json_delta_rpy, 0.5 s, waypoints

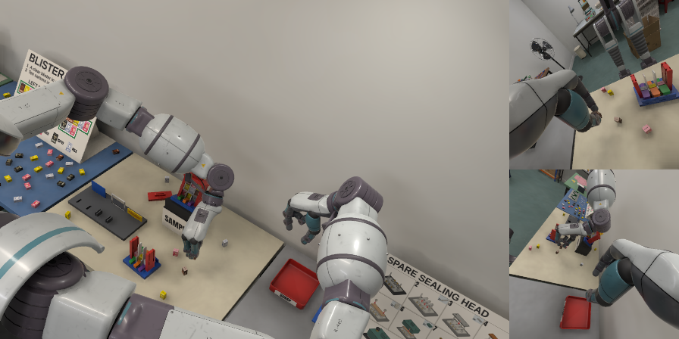R 636 -433 330, 1 0 -100, 27 96 0, 21, tips 21 29 153, 22 87 155, 9 54 93. L 536 -171 123, -4 -8 -100, 97 24 -6, 0, tips 21 -42 153, 24 -70 155, 8 -55 81. Base. Camera -224 -643 1274, 69 30 -66, 53 -83 17

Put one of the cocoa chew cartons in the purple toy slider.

{"right": {"position": {"x": -0.1, "y": -0.1, "z": -0.5}, "rotation": {"roll": -0.1, "pitch": 0.0, "yaw": 0.0}, "grip": 0.17, "thumb": {"thumb_x": 0.1, "thumb_y": 0.0, "thumb_z": 0.0}, "index": {"index_x": 0.0, "index_y": -0.1, "index_z": 0.0}, "middle": {"middle_x": 0.0, "middle_y": 0.1, "middle_z": 0.2}}, "left": {"position": {"x": -48.1, "y": 88.2, "z": 39.8}, "rotation": {"roll": 0.0, "pitch": 0.8, "yaw": -8.9}, "thumb": {"thumb_x": 0.9, "thumb_y": -7.2, "thumb_z": -1.8}, "index": {"index_x": 1.0, "index_y": 7.1, "index_z": -2.2}, "middle": {"middle_x": 0.0, "middle_y": -0.4, "middle_z": -0.7}}, "base": {"forward": -0.1, "left": 0.1, "turn_left": 0.0}}
